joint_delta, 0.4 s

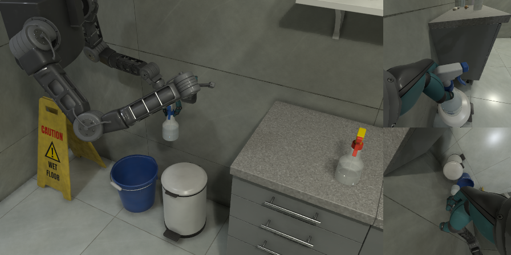R joints 34 20 -18 88 -99 95 -51, 561 -68 1041, 4 100 -1, -15 0 -99, 23, tips 15 21 125, 15 73 125, 7 44 74, -10 41 66. L joints -11 25 -24 112 13 -51 46, 425 124 764, -1 -41 -91, -99 -11 6, 22, tips 16 -29 124, 21 -65 125, 5 -68 125, -12 -61 122. Torso joints 389. Base. Camera 685 -1329 1759, -9 80 -59, 99 10 -1

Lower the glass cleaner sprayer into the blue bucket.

R500500500500500500500500t500500500m500499499r500500500 L420514499420466651504485t503475491i500516495m500511496 B500500500
